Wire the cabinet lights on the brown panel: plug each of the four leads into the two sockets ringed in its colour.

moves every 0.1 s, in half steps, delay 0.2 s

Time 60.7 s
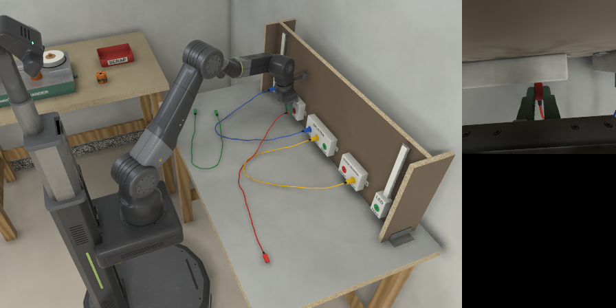C543 R559753585522597508537500407012e476661531

R513500505
R517500507
R519500507
R517500507
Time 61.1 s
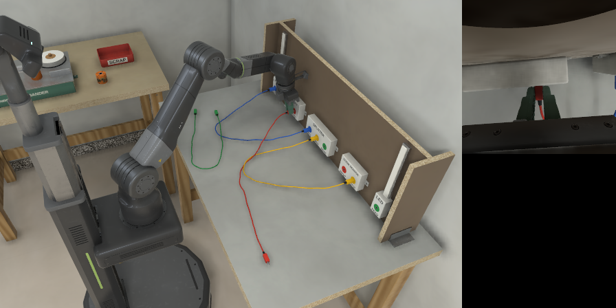C543 R561753585521598508537499407012e477663532

R517500507
hold
R515500506
R513500505
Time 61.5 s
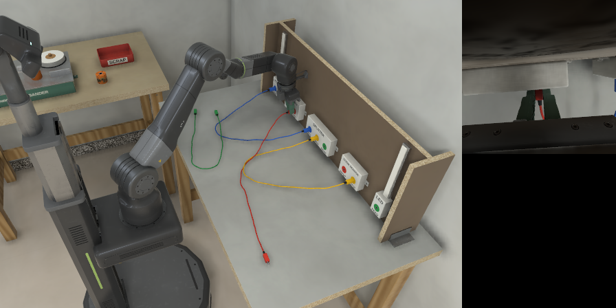C543 R561753585520598507537499407012e478664533

R509500504
R506500502
R502500501
R498500499
hold
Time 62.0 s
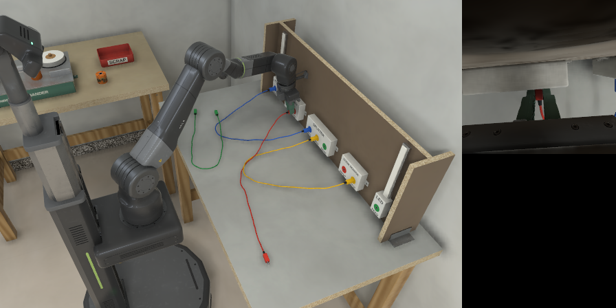C543 R561753585521598508537499407012e477663532

R499500497
hold
hold
R498500499500500500518
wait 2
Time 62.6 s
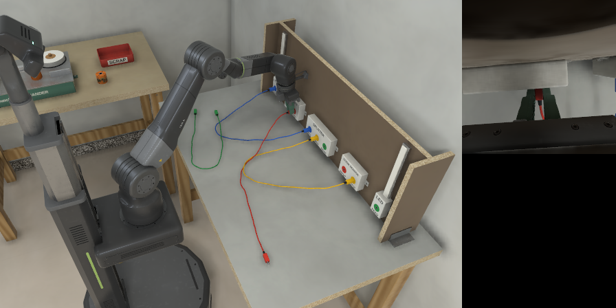C543 R561753585522597508537500407012e477662532

hold
hold
hold
R491486494
R479468488
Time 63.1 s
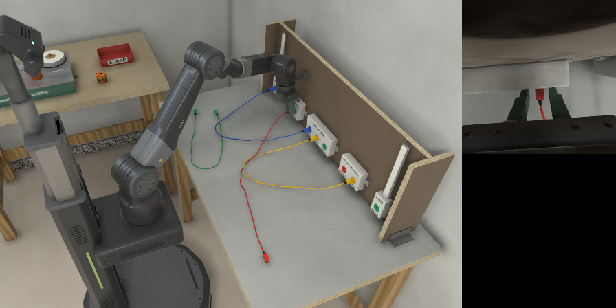C543 R561753585522597508537500407030e477662532

R470458467500506500500
R467460436500516500500
R468468406500526500500
R472478386500532500500
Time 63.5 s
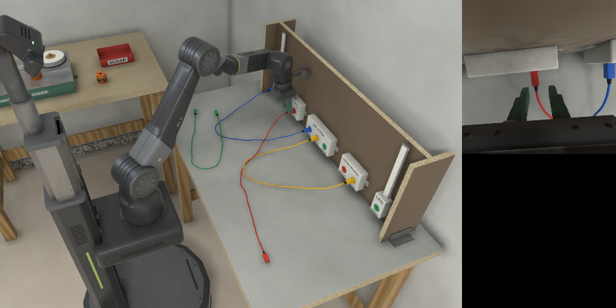C543 R555746578522597507532500405030e471654526

R474484376500536500500
R474486374500536500500
R474486374500536500500
R474486374500538500500
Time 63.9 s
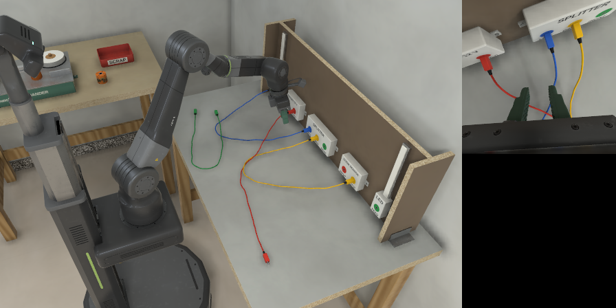C543 R550742552524597502506500400030e464643512

R474488374500538500500
R474492374498536499500
R474496374497536501500
R474498376499536502500
